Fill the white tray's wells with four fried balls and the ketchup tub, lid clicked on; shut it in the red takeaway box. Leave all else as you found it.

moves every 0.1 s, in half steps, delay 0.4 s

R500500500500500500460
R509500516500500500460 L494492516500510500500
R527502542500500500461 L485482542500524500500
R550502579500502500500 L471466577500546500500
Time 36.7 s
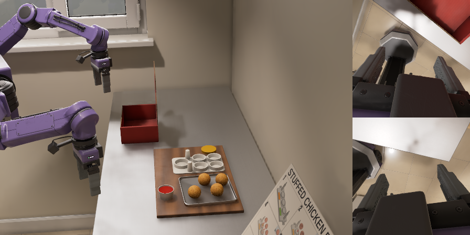C524 R432688552500600500547500412094e351651561 L420673717500600500547500412094e346604754

R570502609 L459454608500564500500e451484596
R582502628500502500500 L452446629500576500500e441490611
R588504637500502500500 L450442636500580500500e437500612
R590504636500504500500 L450442636501580502500e434508603
R590506636 L450442634501580502500e434516594
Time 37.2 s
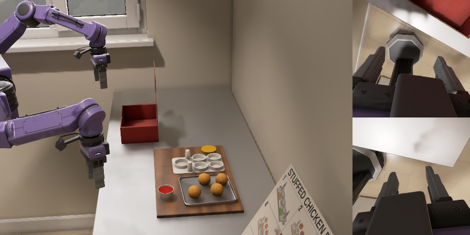C524 R440689563500600500546500411053e357649562 L416668727500600500526500403094e340601763

R590504634 L450442634502582501500e435520584
R590504634501502498500 L450442634502582501500e437524575
R590504636501504498500 L450440636502582501500e440526566
R590504636 L450442634501580502500e444526556
R590504634 L456448619501572502500e453524545
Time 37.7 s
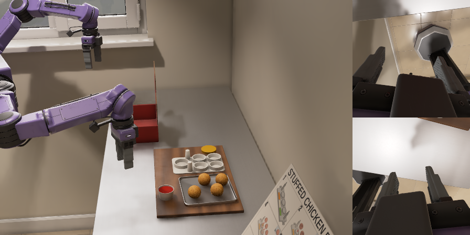C524 R459690593499600500544500410053e380647569 L404656756501600499465500406094e326603786

R589504632499502498500 L464460598501558502500
R581504618499502498500 L475474564502538501500
R566504595 L487486533
R543500560501502498500
R521500527 L499498498500502500500
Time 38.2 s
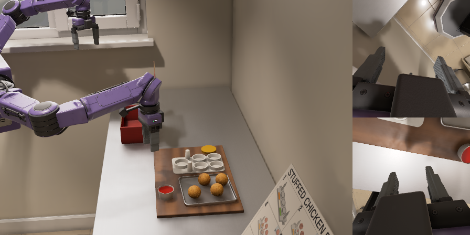C524 R478691623499600500543501410053e403647587 L394644783501600499420500440094e314609798

hold
L499500498500500500500
hold
hold
B498500495
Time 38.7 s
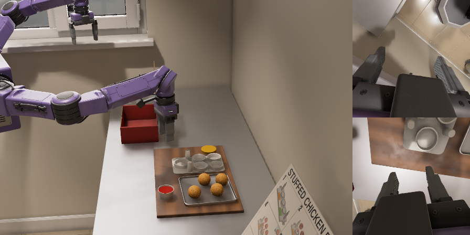C524 R487691636500600500541500409053e411646601 L393642787500600500415500447094e312609799

B492500481
R499498496 L499498498 B483501462
L498496492 B475501444
R495496489 B470502434
R493498492 B469502431
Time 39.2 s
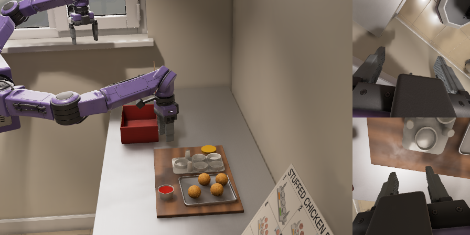C524 R486692634500600500540500408053e409646598 L394642786500600500415500448094e313609799

B470502434
L501502504 B475501445
R504500505 B482501461
R504500505 L502502506 B491500480
R506502507 B497500489
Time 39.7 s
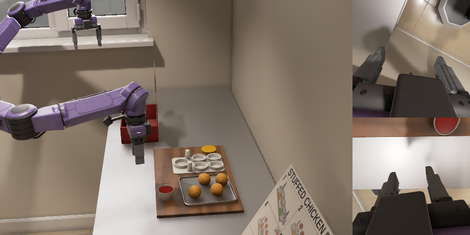C524 R458691589500600501520501402053e376646572 L401642757500600500405500468094e326609788

R507502508 L504502507 B500500483
R503500503 L503502503 B501500465
B501500447
R495500489 B500500435
L500498492 B499500427
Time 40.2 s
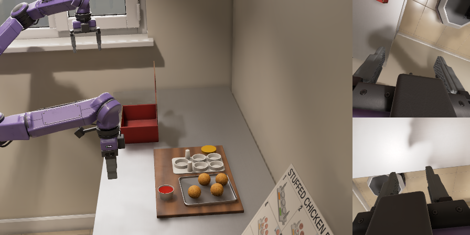C524 R446691575500600500511500401053e363646564 L403642747500600500403500476094e331609784

B500500423
R499498502 B500500422
L501500502 B500500426
B500500434
B500500445
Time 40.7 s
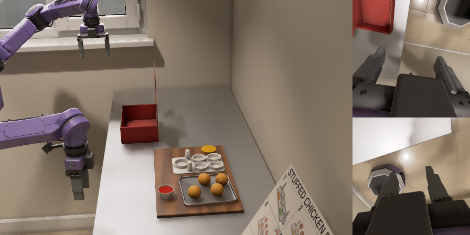C524 R420691541500600500489500401053e337646549 L416642719500600500400500498094e354609771

R501498502 L499500502 B500500459
B500500475
R504498505 B502500490
R506498505 L502500508 B510500499
R505500503 B524500502
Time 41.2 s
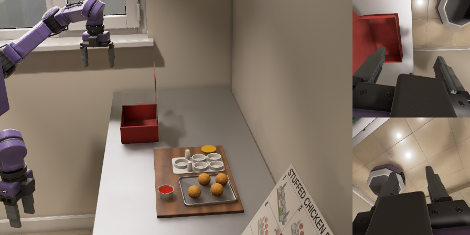C524 R388692515501600501468501405053e309646541 L423642689500600500402500519094e373609753

L504502501 B539500502
B551500501
B560500501
B566500501
B568500502
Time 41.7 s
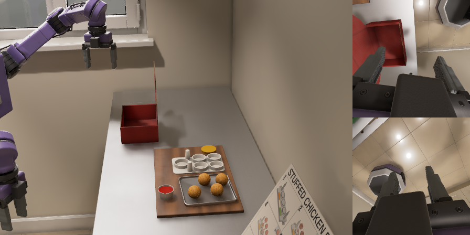C524 R393690512501600500467500406053e315645538 L430641686501600500402501520094e382609750

B567500502
B561500502
B553500501
B540500501
B527500500
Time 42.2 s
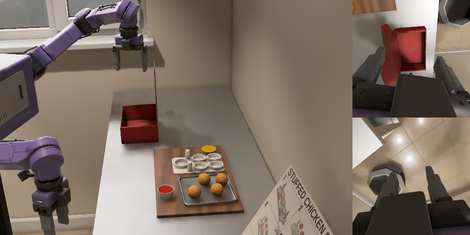C524 R425691503500600500467500406053e346646530 L462642678500600500402500520094e412609742

B512500501
B503500506
B499500518
B499500533
R506500505 L504502505 B500500547
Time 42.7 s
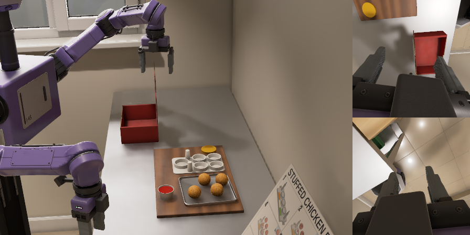C524 R444692499500600500467500405053e364645525 L480642673500600500402500520094e429609737

B500500558
B500500567
R501498504 B500500575
L494498502 B500500580
B500500583
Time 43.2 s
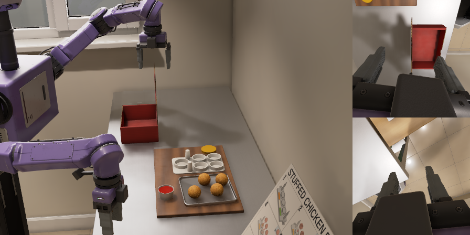C524 R461692512500600500479501402053e379646529 L476642690500600500400500508094e419609747

L501500502 B500500584
B500500582
B500500577
B500500570
B500500561
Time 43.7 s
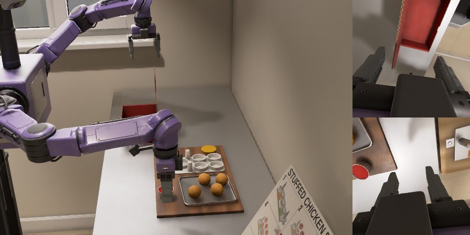C524 R496691551500600500506500400053e413645545 L462642726500600500402500481094e391609766

B500500550
R499500496 B500500536
R499500496500500500500 L501500498 B500500523
R498500494 L501500496
R498500494 L503498495
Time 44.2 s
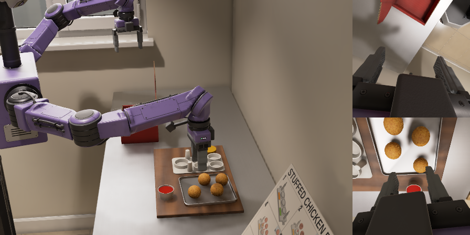C524 R516691590500600500529500404053e437645565 L443642752500600500409500459094e365609775

hold
hold
hold
hold
R500522500
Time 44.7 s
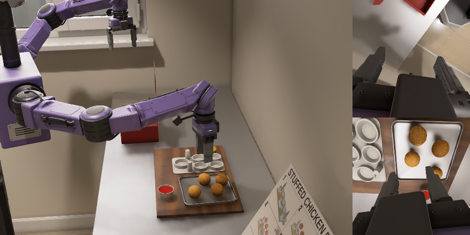C524 R519691596500600500533500405053e440645568 L439642756500600500411500455094e361609775

R500548500
R499574498
R499582498
R499576498
R500562500500500500497
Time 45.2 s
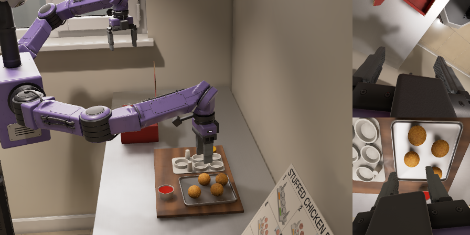C524 R519694596500600500532500405053e440646568 L439642756500600500411500455094e361609775

R498550501500500500496
R498542501500500500497
R498528501e500514500
R500514500500500500497e498514501
Re500506500
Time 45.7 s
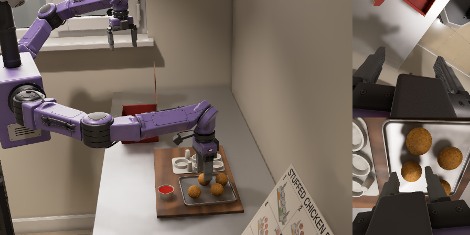C524 R519710596500600500532500405049e440650568 L440642756500600500411500455094e361609775

R500500500500500500497
hold
R500498500500500500497
hold
hold
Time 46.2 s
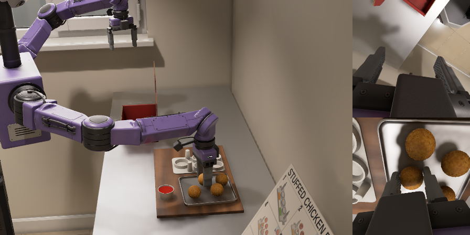C524 R519714596500600500532500405042e440652568 L440642756500600500411500455094e361609775

hold
R500470500
R502440508
R509414537499500498500
R518414574501500498500e526476540
R530444616501500496500e539486570
R537480641501500496500e547498595
